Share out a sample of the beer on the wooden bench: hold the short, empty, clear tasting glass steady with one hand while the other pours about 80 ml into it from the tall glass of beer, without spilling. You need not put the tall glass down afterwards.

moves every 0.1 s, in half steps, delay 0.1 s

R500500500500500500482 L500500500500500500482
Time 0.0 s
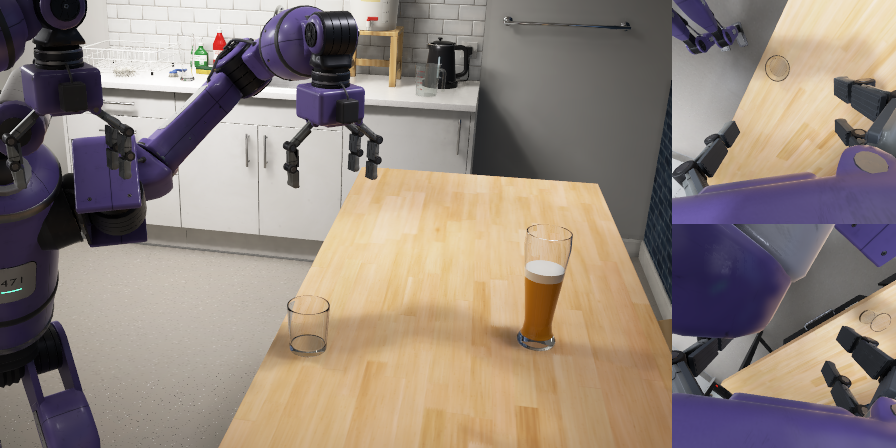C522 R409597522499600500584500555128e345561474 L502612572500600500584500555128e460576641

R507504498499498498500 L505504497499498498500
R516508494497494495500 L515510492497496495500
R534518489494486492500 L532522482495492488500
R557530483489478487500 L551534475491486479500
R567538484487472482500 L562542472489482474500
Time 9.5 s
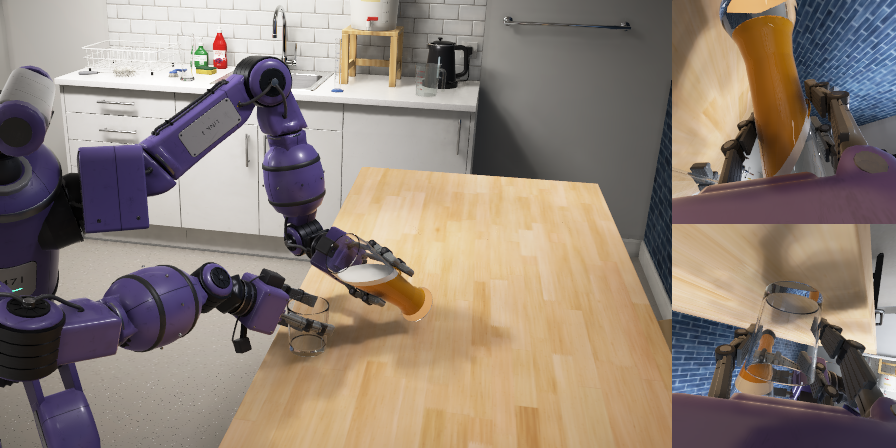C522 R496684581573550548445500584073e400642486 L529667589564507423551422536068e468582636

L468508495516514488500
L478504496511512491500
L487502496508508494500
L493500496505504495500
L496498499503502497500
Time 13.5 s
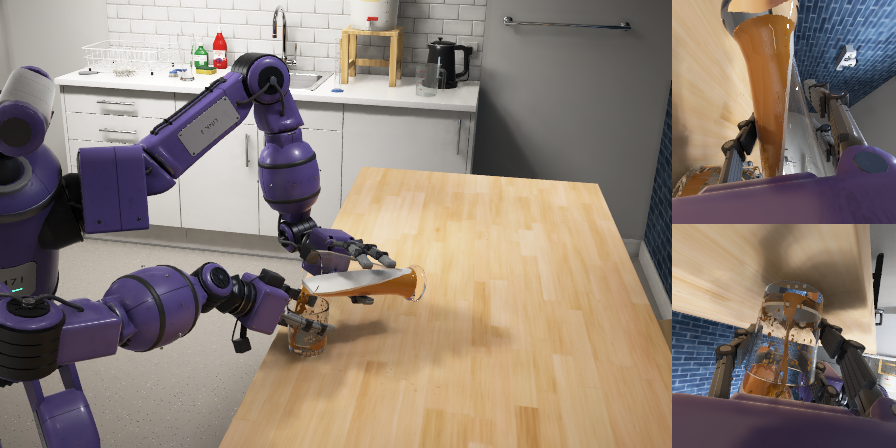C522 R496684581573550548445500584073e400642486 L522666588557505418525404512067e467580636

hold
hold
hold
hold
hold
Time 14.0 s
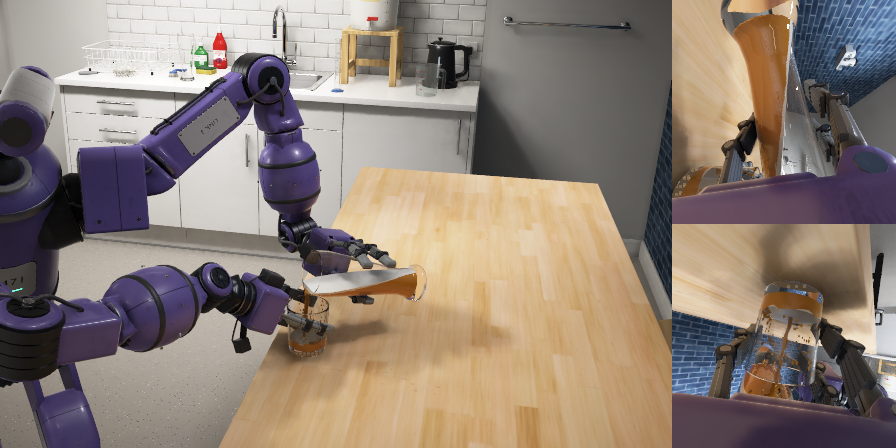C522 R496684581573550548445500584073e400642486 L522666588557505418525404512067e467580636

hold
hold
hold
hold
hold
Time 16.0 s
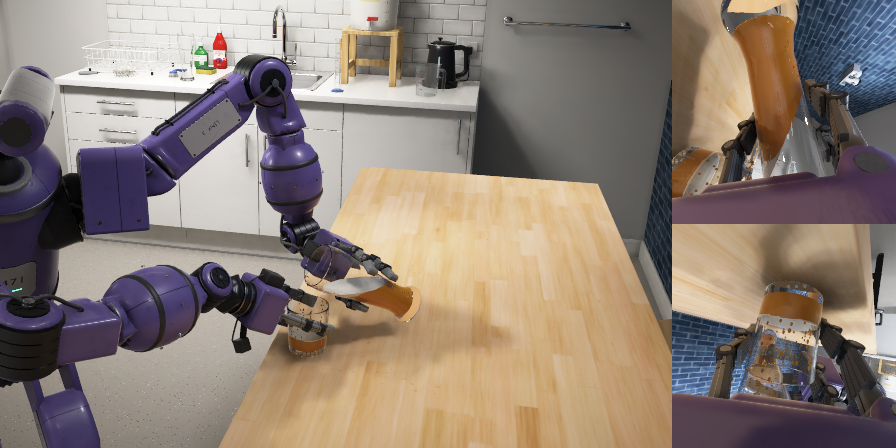C522 R496684581573550548445500584073e400642486 L522670588555511417548415522067e468581635

hold
hold
hold
hold
hold
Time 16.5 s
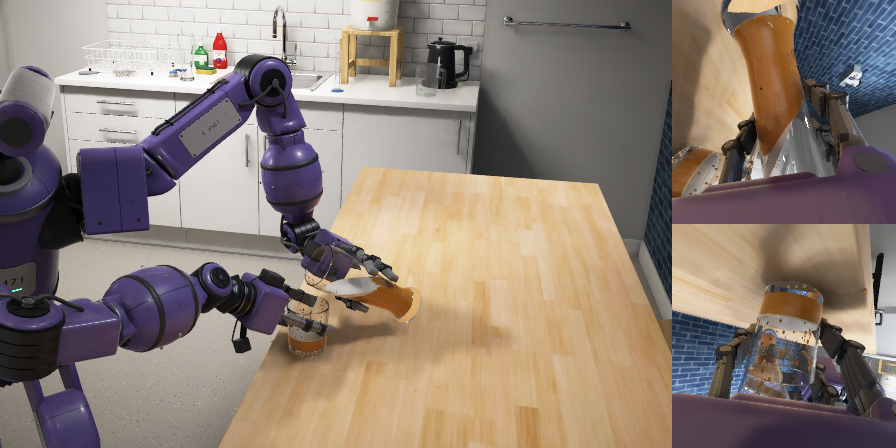C522 R496684581573550548445500584073e400642486 L522670588555511417549415522067e468581635

hold
hold
hold
hold
hold
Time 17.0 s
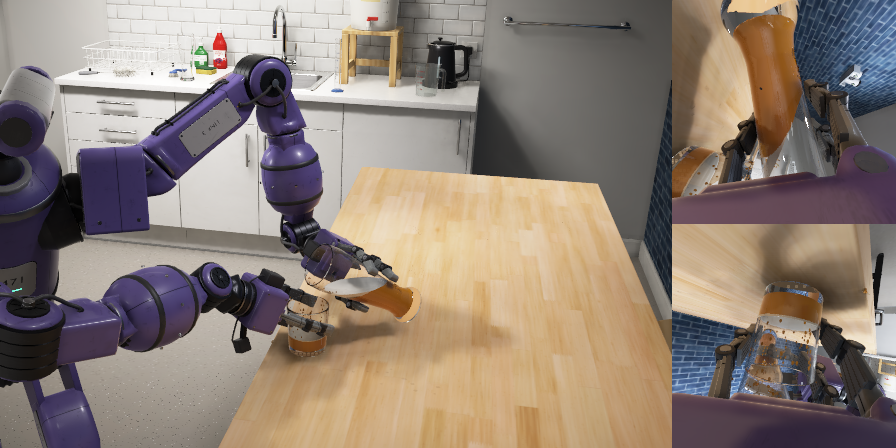C522 R496684581573550548445500584073e400642486 L522670588555511417549415522067e468581635

hold
hold
hold
hold
hold
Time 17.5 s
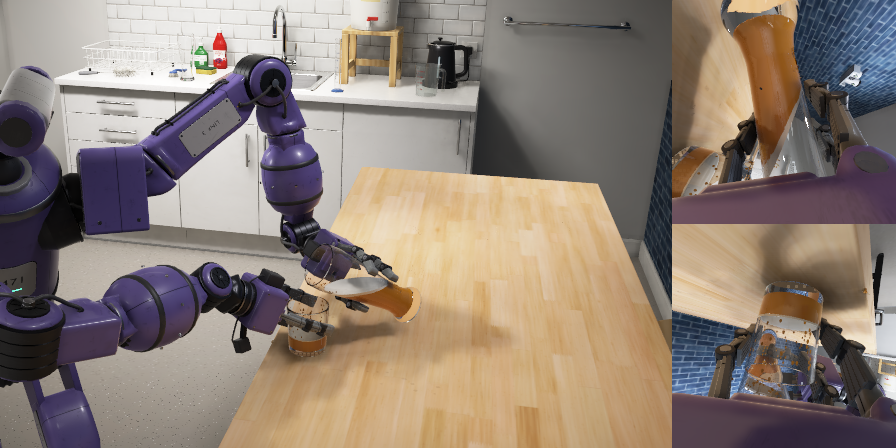C522 R496684581573550548445500584073e400642486 L522670588555511417549415522067e468581635

hold
hold
hold
hold
hold
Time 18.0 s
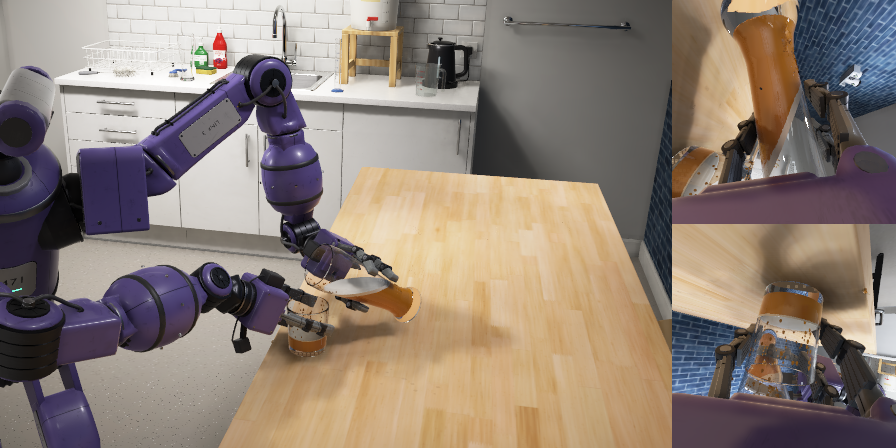C522 R496684581573550548445500584073e400642486 L522670588555511417549415522067e468581635

hold
hold
hold
hold
hold
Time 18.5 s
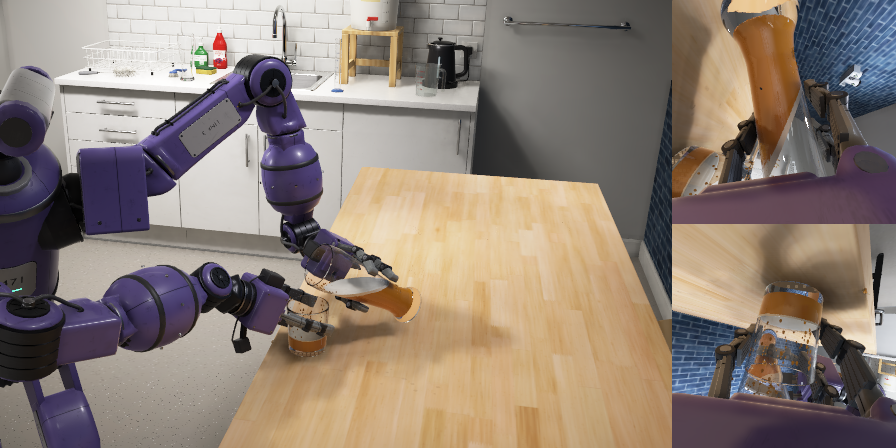C522 R496684581573550548445500584073e400642486 L522670588555511417549415522067e468581635

hold
hold
hold
hold
hold
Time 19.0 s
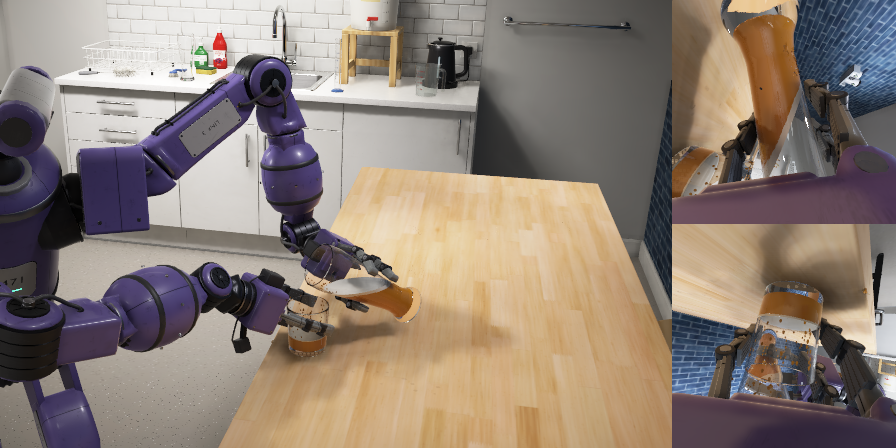C522 R496684581573550548445500584073e400642486 L522670588555511417549415522067e468581635

hold
hold
hold
hold
hold
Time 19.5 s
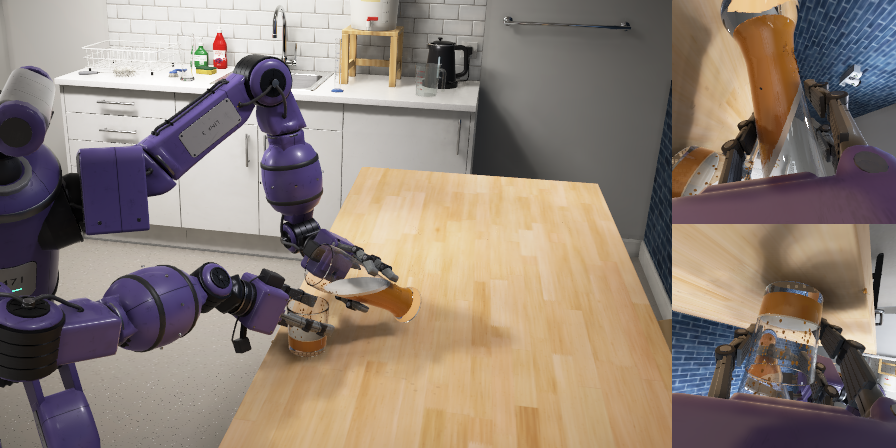C522 R496684581573550548445500584073e400642486 L522670588555511417549415522067e468581635

hold
hold
hold
hold
hold
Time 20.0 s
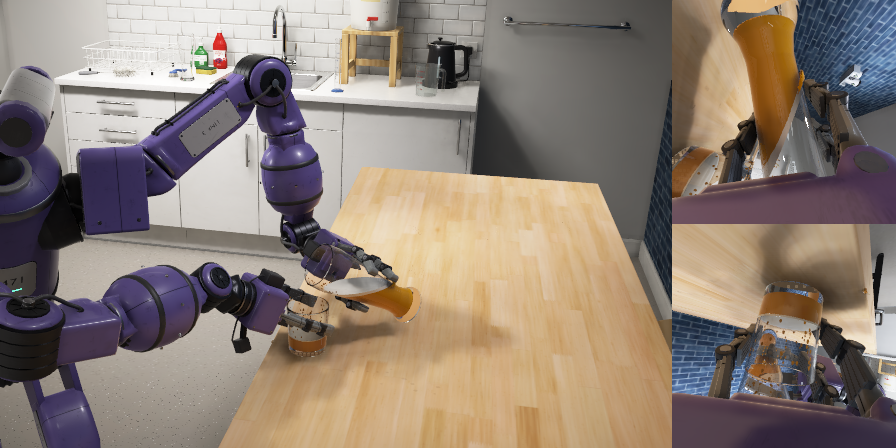C522 R496684581573550548445500584073e400642486 L522670588555511417549415522067e468581635

hold
R500500500500500500534 L501496502498498499500
L507494504495494503500
L519490506490488507500
L531486507487484511500
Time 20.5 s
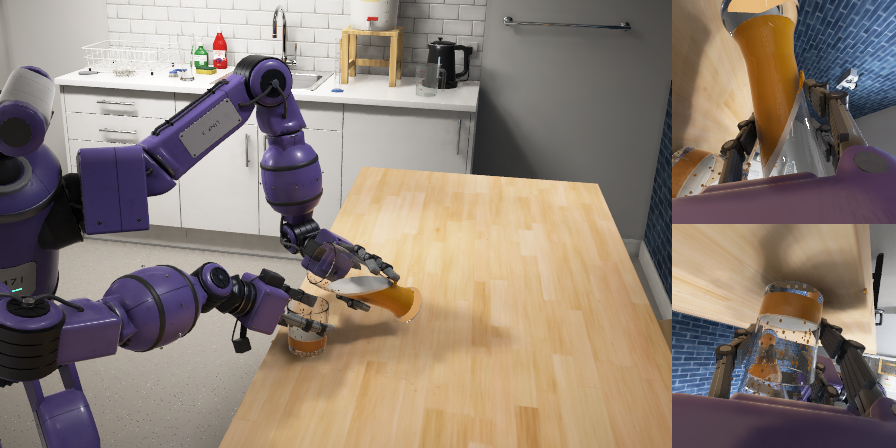C522 R496684581573550548445500584073e400641486 L524669588558510419550417526067e469581635

L546486507482480512500
R498498501 L558484508480478513500
R491494495 L567484507479476515500
R482486489 L576484505479476515500
R467476478 L581484500479476515500
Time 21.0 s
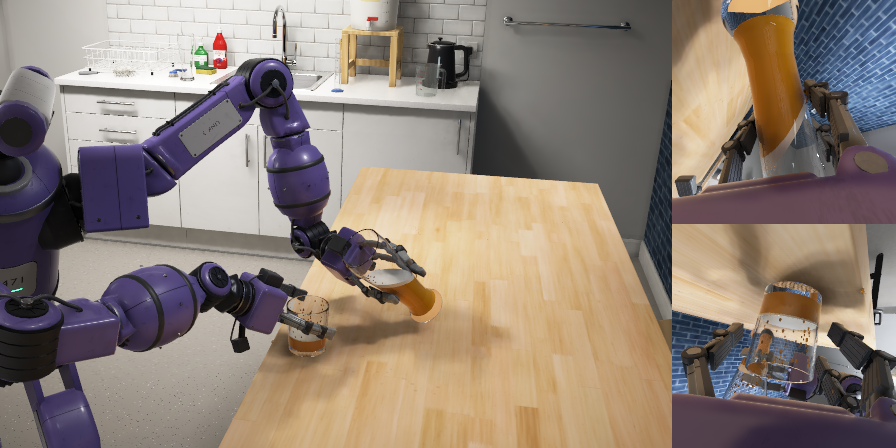C522 R495684581573550548445500584110e399641485 L537667590570505429553430548067e469583636

R451466469 L585486499479476515500e504514507
R439458460e460466445 L587486500479474515500
R432454455 L590484499479474515500
R435454458 L592484497479476515500
R443462465 L594488498479476515500
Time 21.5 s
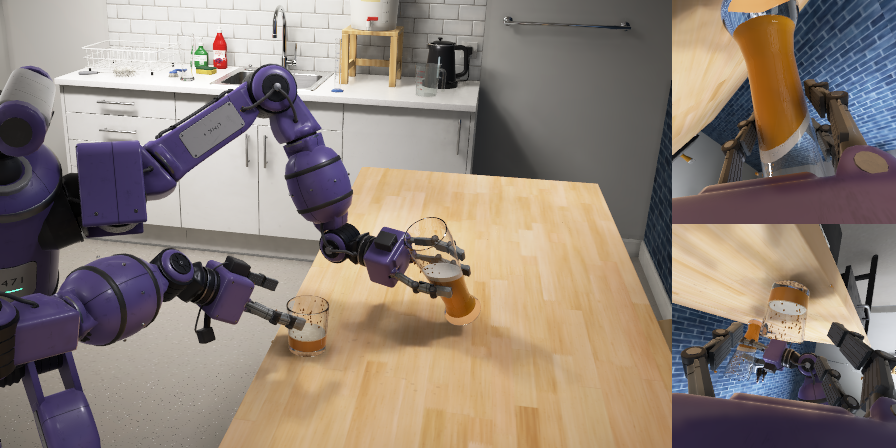C522 R482674572573549548445500584110e390635473 L561663590584504446548450572067e471587637

R461474476 L594490498479474515500
R477484485 L590490497479476517500
R490492493 L584490497479476517500
L582490498479476515500
L576492497479476515500
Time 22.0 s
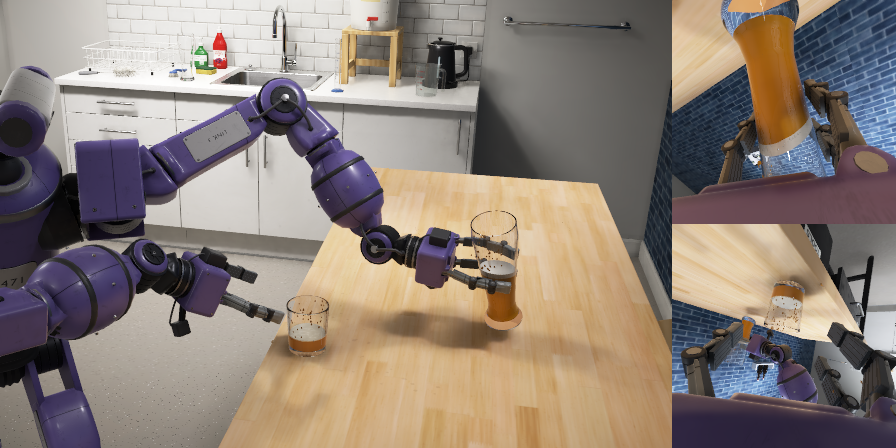C522 R473668566573550548445500584110e382630465 L588662589594509467534476591067e477594634

L570492497479474515500
L561492499479474515500
L551496498479478515500
L532508499484484512500
L517520499491490508500
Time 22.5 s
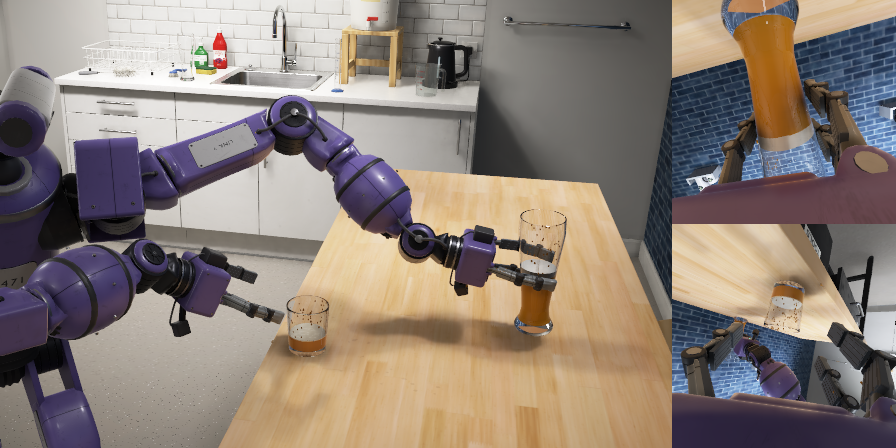C522 R473668566573550548445500584110e382630465 L605662589597518485516497599067e483602629

L506524500497494503500
L500524500
L498516501
L498508501
L498500501
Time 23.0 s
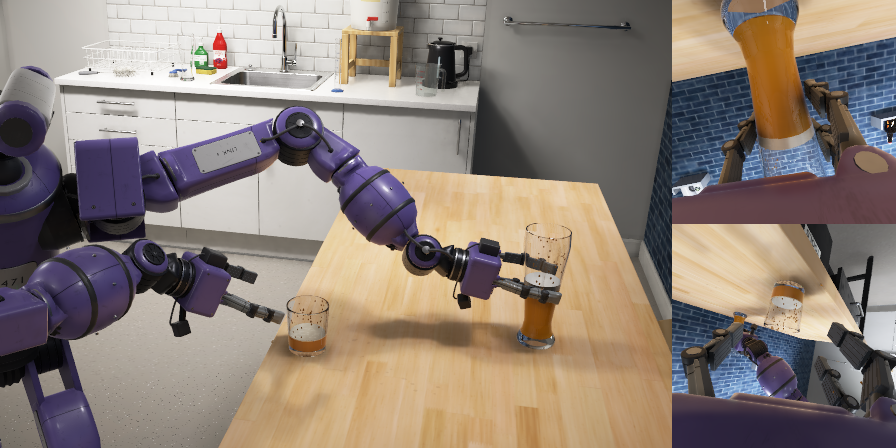C522 R473668566572550548445500584110e382630465 L607668588597521489511502599067e486606627

hold
L498496499
hold
L500498500498500499540
hold
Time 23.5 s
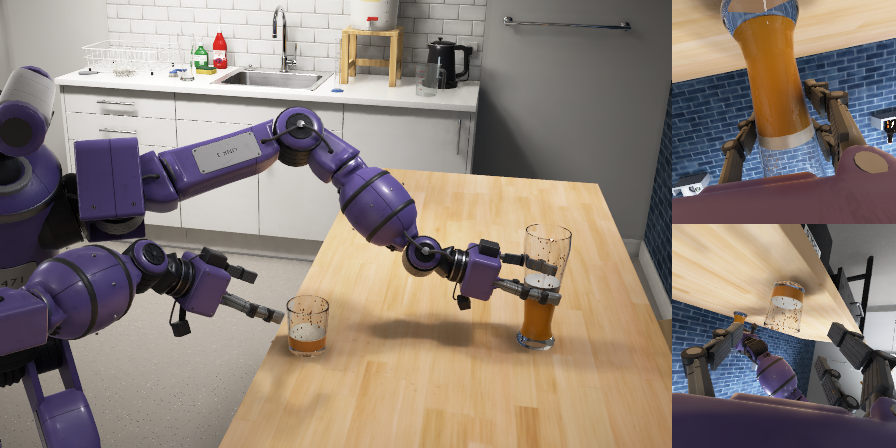C522 R473668566573550548445500584110e382630465 L607669588597521489511502599067e486607627

hold
hold
hold
hold
L498504499
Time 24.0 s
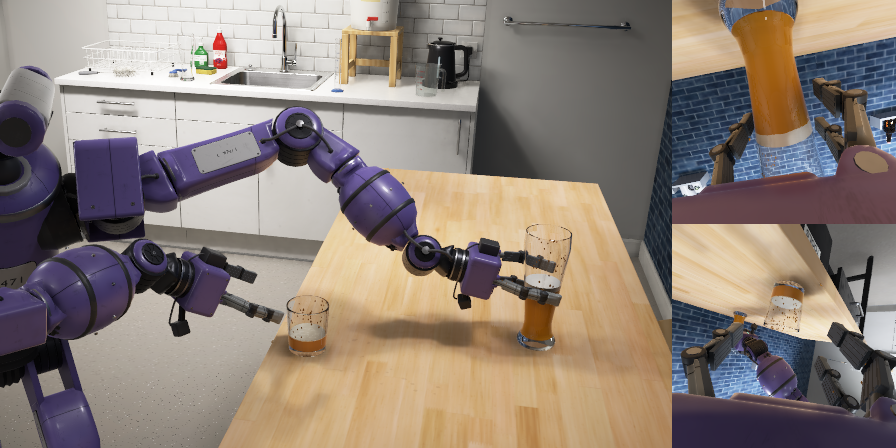C522 R472668566573550548445500584110e382630465 L607668588597520489511503599097e486607627

R500500500
L498502499
L487498501
L474494503
L452490507
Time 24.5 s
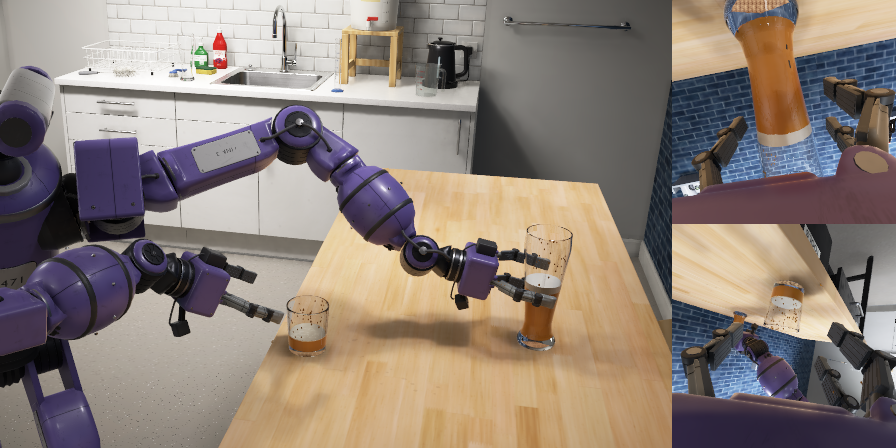C522 R473668566573550548445500584110e382630465 L605668589597521489511503599110e485606627

L431486507
L423482509
L423482509
L423484507
L427486508e464462525
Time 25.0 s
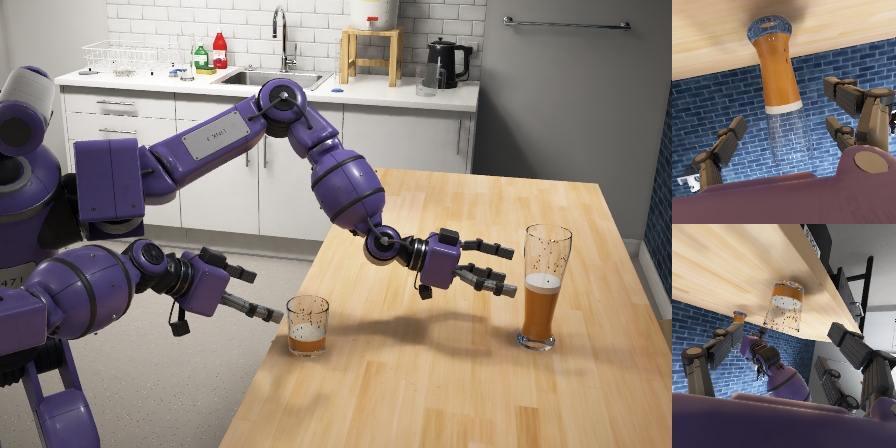C522 R472668566573550548445500584110e382630465 L586664591597521489511503599110e478594633

L444488507e471474521
L466492503
L485498500
hold
hold
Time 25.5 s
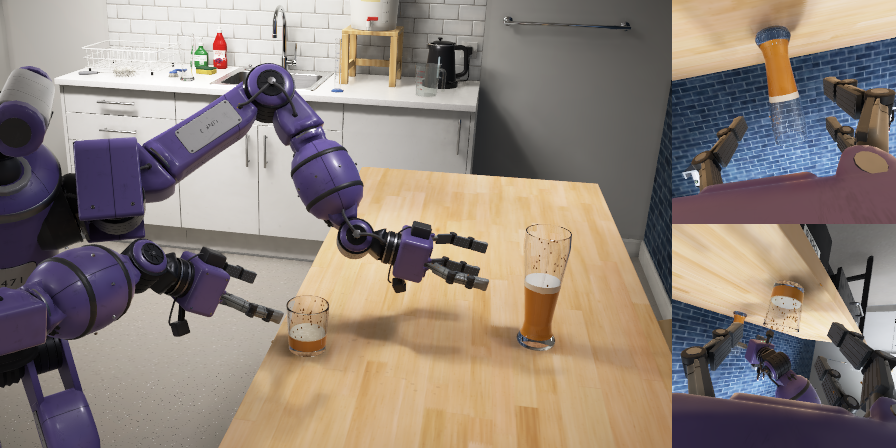C522 R472668566573550548445500584110e382630465 L575662592597521489511503599110e472588637

hold
L500500500
hold
hold
hold
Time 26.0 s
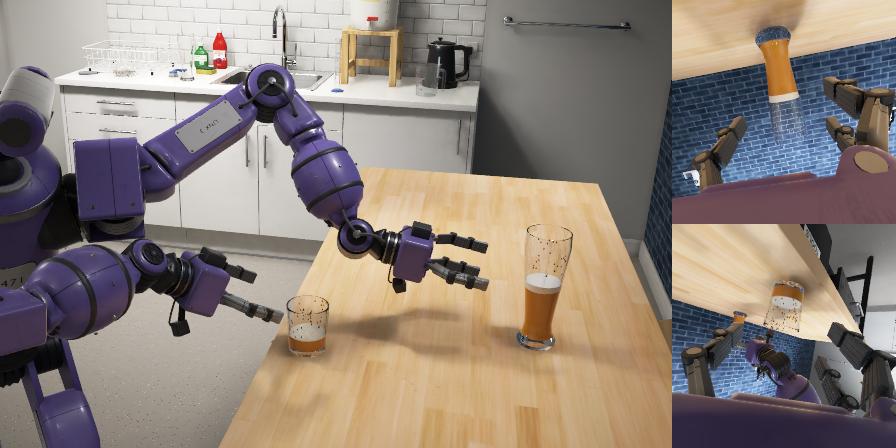C522 R472668566573550548445500584110e382630465 L575662592597521489511503599110e472588637

hold
hold
hold
hold
hold
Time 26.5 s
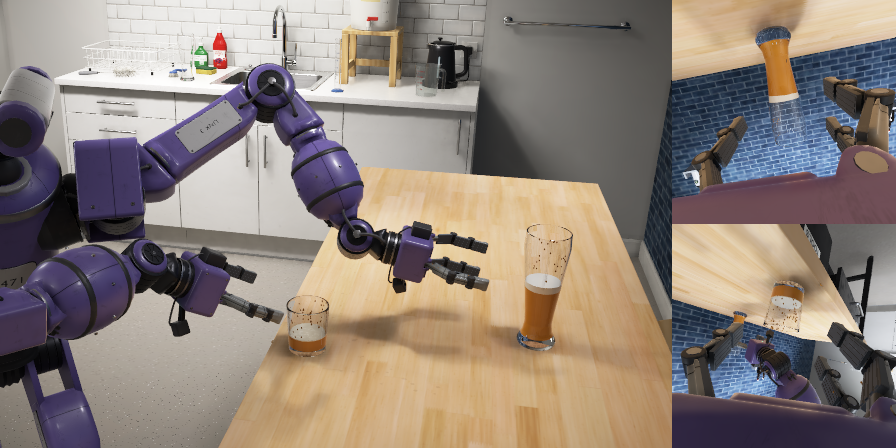C522 R472668566573550548445500584110e382630465 L575662592597521489511503599110e472588637

hold
hold
hold
hold
hold
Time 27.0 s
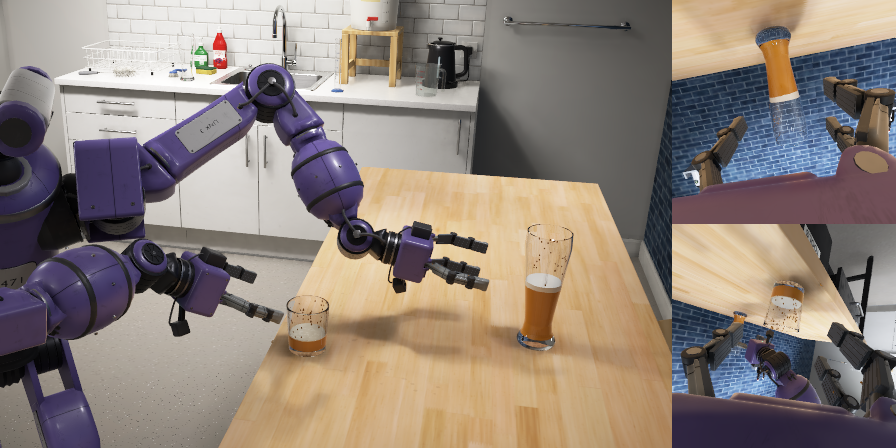C522 R472668566573550548445500584110e382630465 L575662592597521489511503599110e472588637

hold
hold
hold
hold
hold
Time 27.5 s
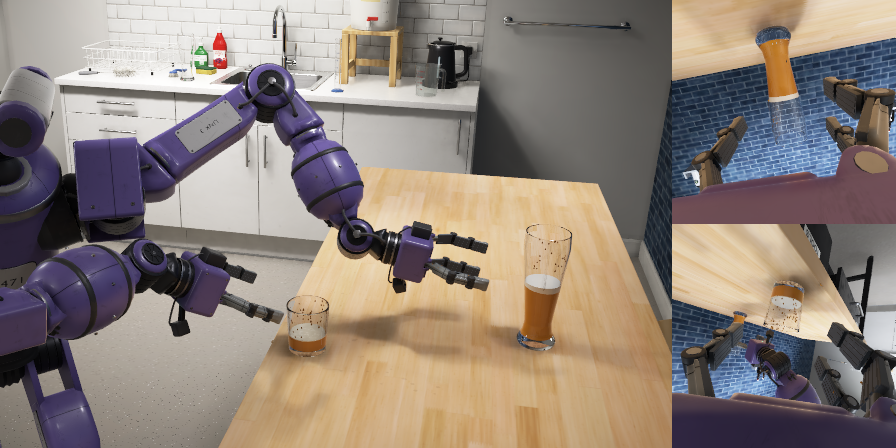C522 R472668566573550548445500584110e382630465 L575662592597521489511503599110e472588637

hold
hold
hold
hold
hold
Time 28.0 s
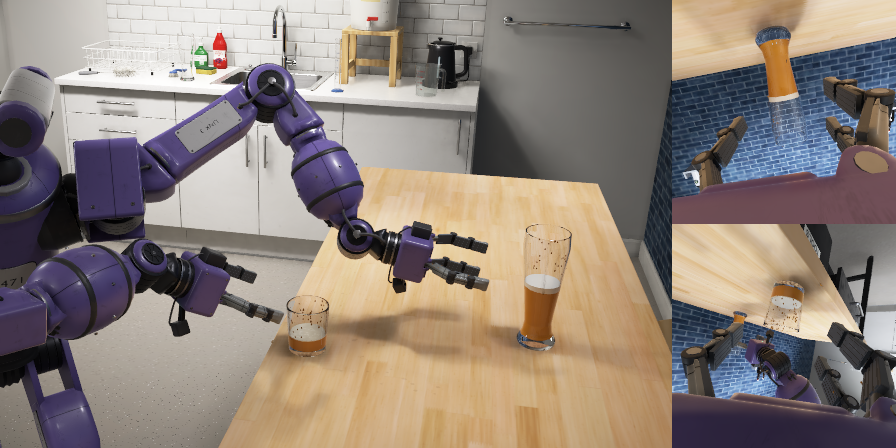C522 R472668566573550548445500584110e382630465 L575662592597521489511503599110e472588637

hold
hold
hold
hold
hold
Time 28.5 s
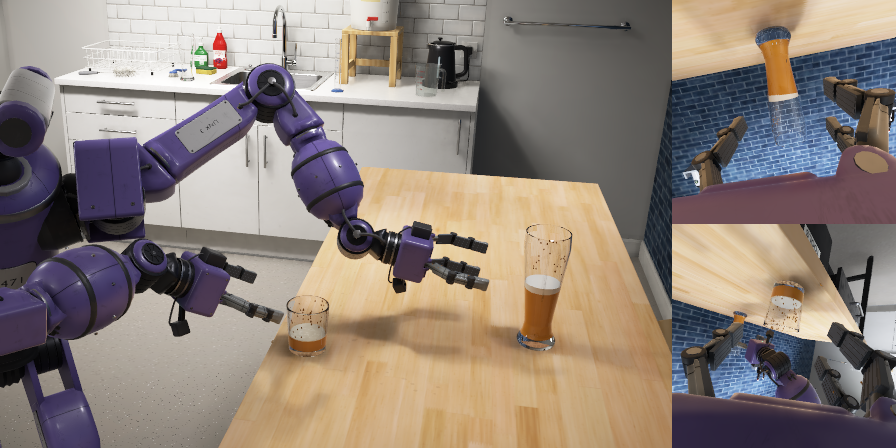C522 R472668566573550548445500584110e382630465 L575662592597521489511503599110e472588637

hold
hold
hold
hold
hold
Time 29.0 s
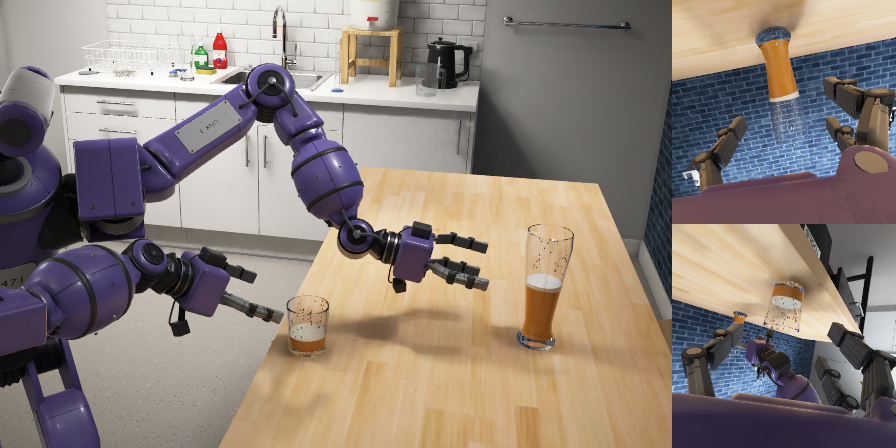C522 R472668566573550548445500584110e382630465 L575662592597521489511503599110e472588637

hold
hold
hold
hold
hold
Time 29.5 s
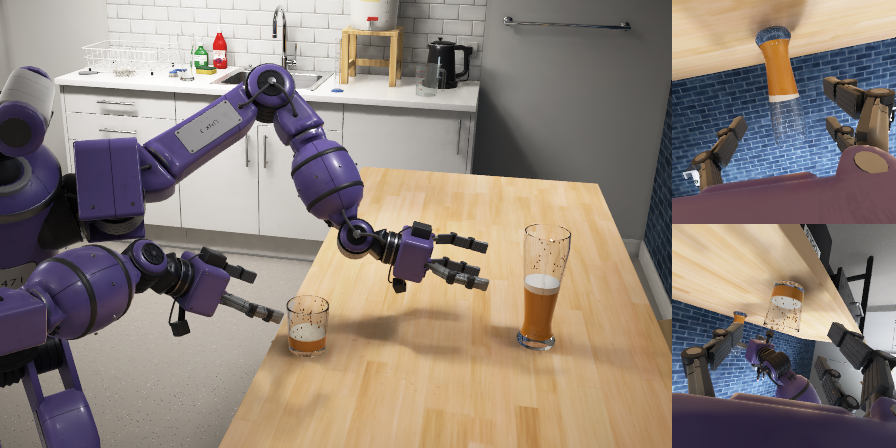C522 R472668566573550548445500584110e382630465 L575662592597521489511503599110e472588637

hold
hold
hold
hold
hold
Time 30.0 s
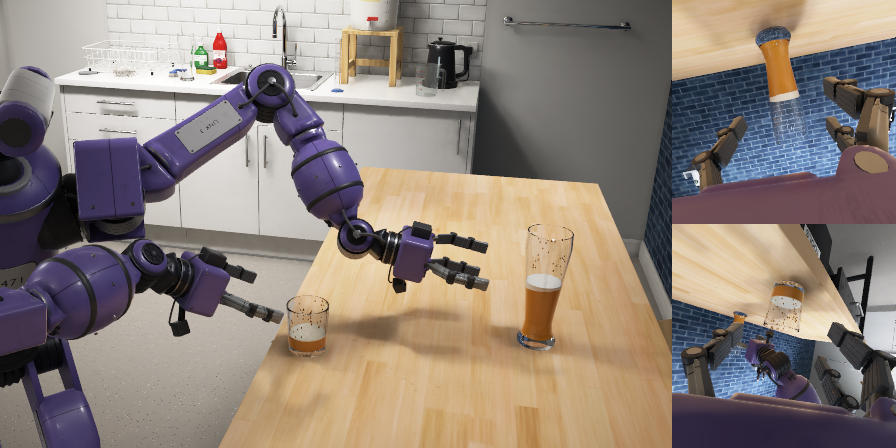C522 R472668566573550548445500584110e382630465 L575662592597521489511503599110e472588637

hold
hold
hold
hold
hold
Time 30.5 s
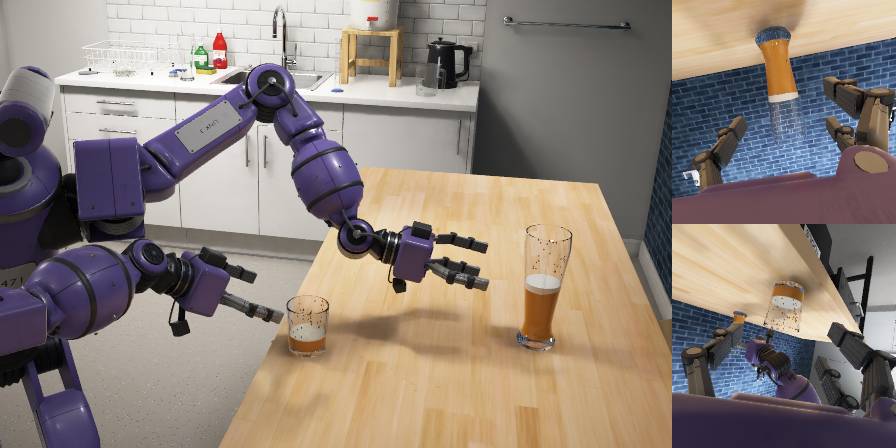C522 R472668566573550548445500584110e382630465 L575662592597521489511503599110e472588637

hold
hold
hold
hold
hold
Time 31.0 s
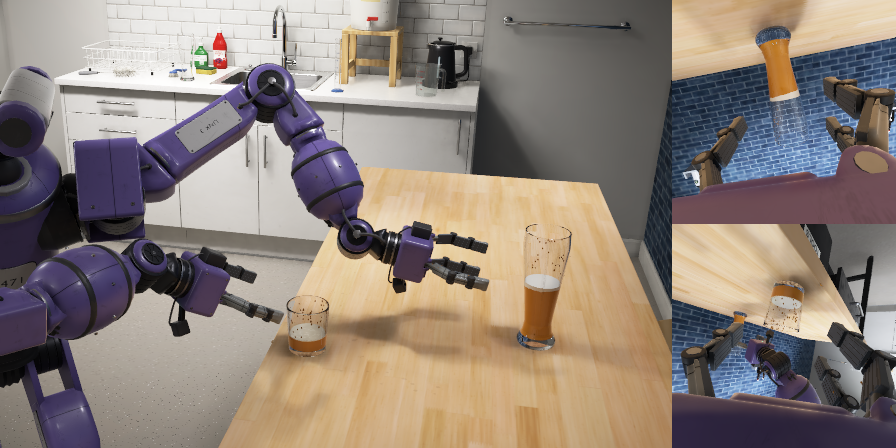C522 R472668566573550548445500584110e382630465 L575662592597521489511503599110e472588637

hold
hold
hold
hold
hold
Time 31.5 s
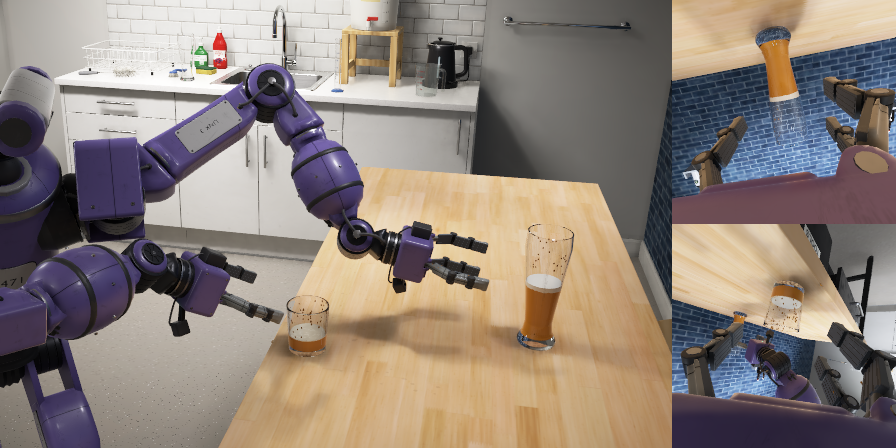C522 R472668566573550548445500584110e382630465 L575662592597521489511503599110e472588637

hold
hold
hold
hold
hold
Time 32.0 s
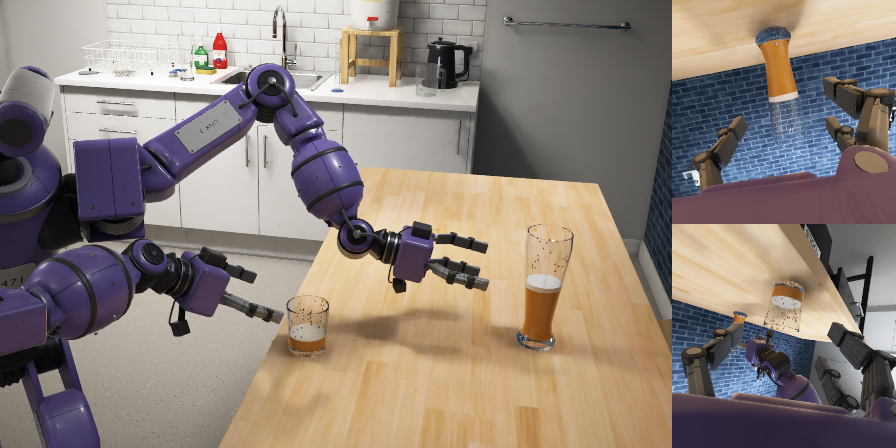C522 R472668566573550548445500584110e382630465 L575662592597521489511503599110e472588637

hold
hold
hold
hold
hold
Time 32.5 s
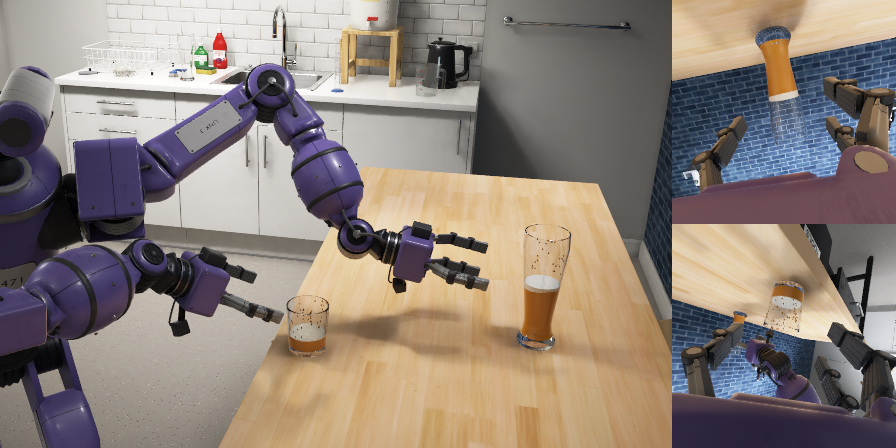C522 R472668566573550548445500584110e382630465 L575662592597521489511503599110e472588637

hold
hold
hold
hold
hold
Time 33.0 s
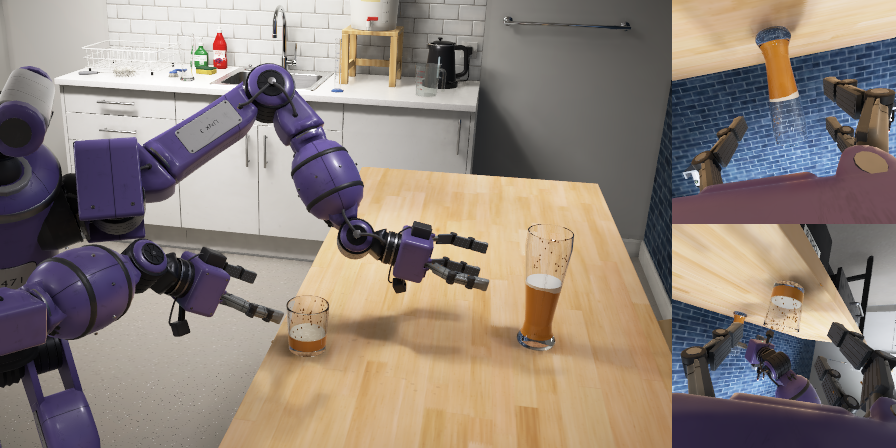C522 R472668566573550548445500584110e382630465 L575662592597521489511503599110e472588637

hold
hold
hold
hold
hold
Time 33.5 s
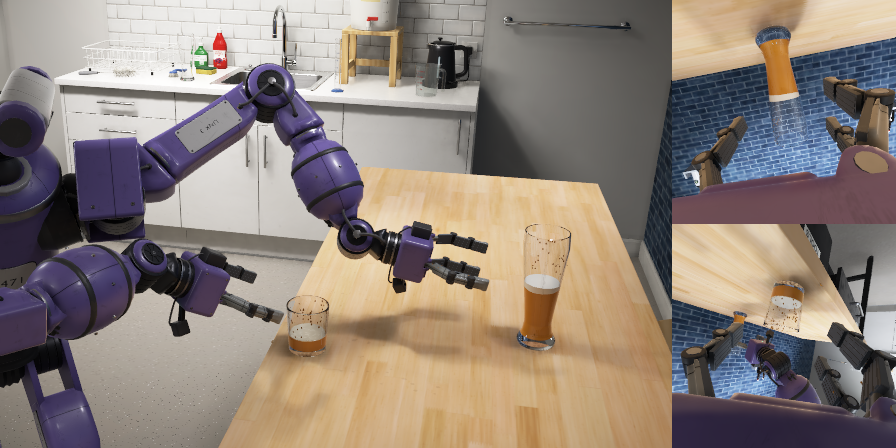C522 R472668566573550548445500584110e382630465 L575662592597521489511503599110e472588637

hold
hold
hold
hold
hold
